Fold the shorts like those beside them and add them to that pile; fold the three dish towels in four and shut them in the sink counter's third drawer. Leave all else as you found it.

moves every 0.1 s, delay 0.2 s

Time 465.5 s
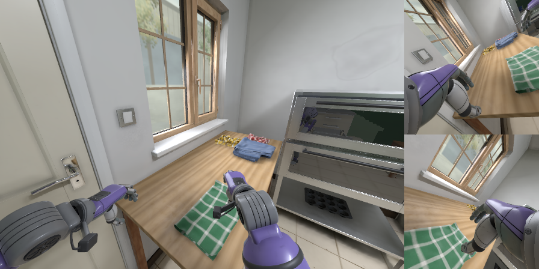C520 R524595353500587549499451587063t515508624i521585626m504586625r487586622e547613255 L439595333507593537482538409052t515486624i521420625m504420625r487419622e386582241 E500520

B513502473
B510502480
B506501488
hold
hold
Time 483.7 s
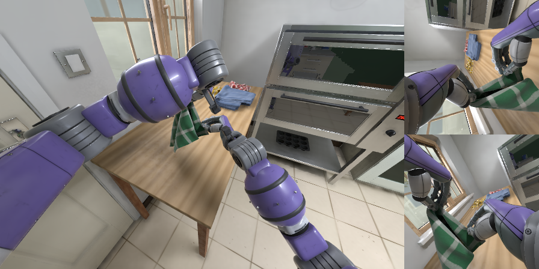C540 R501579357421538548545483588000t516547621i520559625m504554624r487553622e564603258 L488556363437566540442494419000t516456621i520442625m504442625r487447622e437544301 E500540

hold
R504494496497500493500 L499500497497500493500
R507489491493500486500 L497500495494500487500
R508487488492500484500 L496500494492500484500e487504497
R507488487491500484500 L496500494492500484500
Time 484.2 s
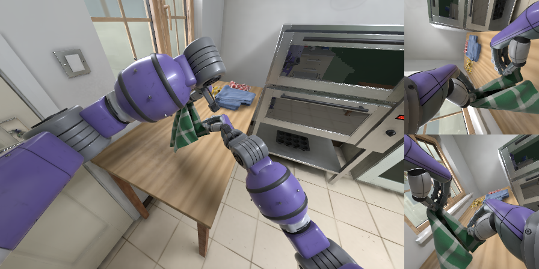C540 R502577356425547546544482588000t516547621i520559625m504554624r487553622e567601261 L487556362443573537442496419000t516456621i520442625m504442625r487447622e435546301 E500540

R508487488491500484500 L496500494491500484500
R508487488492500484500e507478525 L496501494491500484500
R506487488491499484500 L496501494492500484500
R504486488491499483500 L497502492492500484500
R503486488491500483500 L497503492491500484500
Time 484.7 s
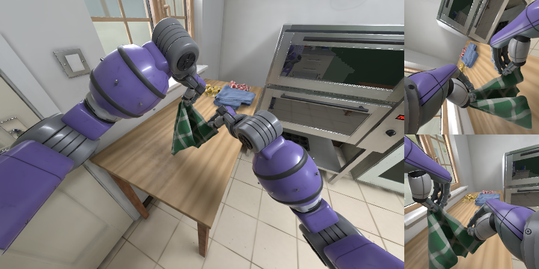C540 R507572349443573537539484591000t516547621i520559625m504554624r487553622e570591273 L486557358468592524441501419000t516456621i520442625m504442625r487447622e429549299 E500540

R503487489491500484500 L497504492491499484500
R504486489491500484500 L497503492491499484500
R503487489491500484500 L497503492492500484500
R500487489493499485500e497469522 L496504492493500486500
R497489490493499487500e516448524 L497505491493500487500
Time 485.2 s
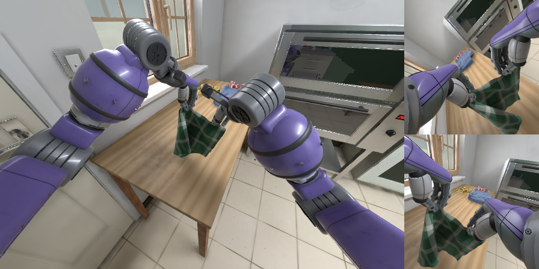C540 R510565342467591524535488593000t516547621i520559625m504554624r487553622e566578286 L486559353496600509442505419000t516456621i520442625m504442625r487447622e424556295 E500540

R499491491493500488500e526436522 L498505491493500488500
R501492492493500488500e520436517 L498506492494500488500
R499492491493500489500e510441512 L497506492494500488500
R498492491494500490500e505448508 L497505492494500489500
R500495495496500493500e501468504 L498503494496500493500
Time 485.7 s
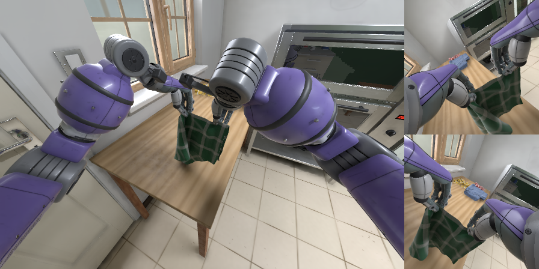C540 R510561336490599513532491594000t516547621i520559625m504554624r487553622e574549296 L485562348519598497444509418000t516456621i520442625m504442625r487447622e420564290 E500540

R501498498
hold
hold
R499500500
hold
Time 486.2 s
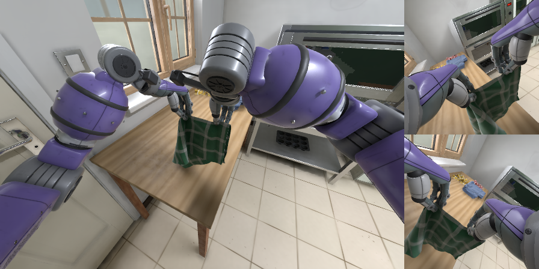C540 R510560335496599509532493595000t516547621i520559625m504554624r487553622e574541297 L485563347525597494444509417000t516455621i520442625m504442625r487447622e419566289 E500540

hold
hold
hold
hold
hold
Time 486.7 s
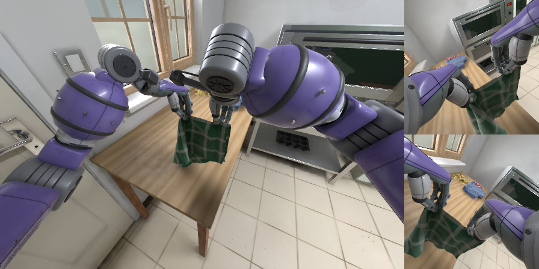C540 R510560335496599509531493595000t516547621i520559625m504554624r487553622e574541297 L485563347525597494444509417000t516455621i520442625m504442625r487447622e419566289 E500540

hold
hold
hold
hold
hold
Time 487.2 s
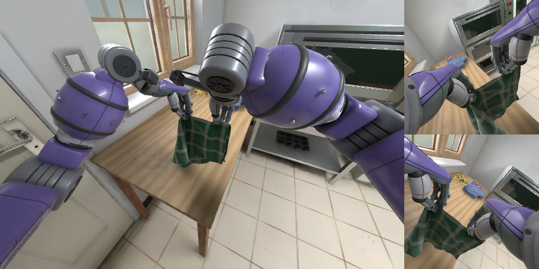C540 R510560335496599509531493595000t516547621i520559625m504554624r487553622e574541297 L485563347525597494444509418000t516455621i520442625m504442625r487447622e419566289 E500540

hold
R500499500t502518491m501495498e501495500
R500498500t501508496i500489496m501498499r500503500e502492500
R500497500t499490502i501501499m500508501r500511500e502491500
R502498501501500501500t499488503i501500500m500505502r500507500e505491498 L500500501
R509497502505496503500t499481503i500507500m500510501r501508499e522491491 L500499507
